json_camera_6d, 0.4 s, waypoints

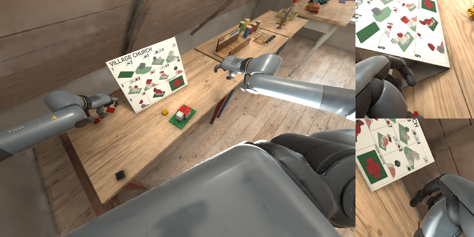R 239 -240 629, 4 1 100, -78 -63 4, 36, tips 17 10 123, 27 82 125, 6 43 75, -13 41 66. L -354 -44 624, -11 42 90, -46 78 -42, 30, tips 17 -14 108, 27 -78 109, 6 -43 75, -13 -40 67. Camera 600, 0 -54 -84
{"right": {"position": [0.239, -0.240, 0.629], "rotation": [-0.626, 0.779, 0.023, -0.778, -0.627, 0.037], "gripper": 0.036, "thumb": [0.017, 0.010, 0.123], "index": [0.027, 0.082, 0.125], "middle": [0.006, 0.043, 0.075], "ring": [-0.013, 0.041, 0.066]}, "left": {"position": [-0.354, -0.044, 0.624], "rotation": [0.879, 0.464, -0.108, -0.464, 0.782, -0.415], "gripper": 0.030, "thumb": [0.017, -0.014, 0.108], "index": [0.027, -0.078, 0.109], "middle": [0.006, -0.043, 0.075], "ring": [-0.013, -0.040, 0.067]}}

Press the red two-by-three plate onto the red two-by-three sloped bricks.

{"right": {"position": [0.239, -0.240, 0.629], "rotation": [-0.626, 0.779, 0.023, -0.778, -0.627, 0.037], "gripper": 0.036, "thumb": [0.016, 0.010, 0.123], "index": [0.026, 0.082, 0.125], "middle": [0.006, 0.044, 0.075], "ring": [-0.013, 0.040, 0.066]}, "left": {"position": [-0.418, -0.077, 0.691], "rotation": [0.993, 0.110, -0.032, -0.111, 0.849, -0.516], "gripper": 0.030, "thumb": [0.017, -0.014, 0.108], "index": [0.027, -0.078, 0.109], "middle": [0.006, -0.043, 0.075], "ring": [-0.013, -0.040, 0.067]}}
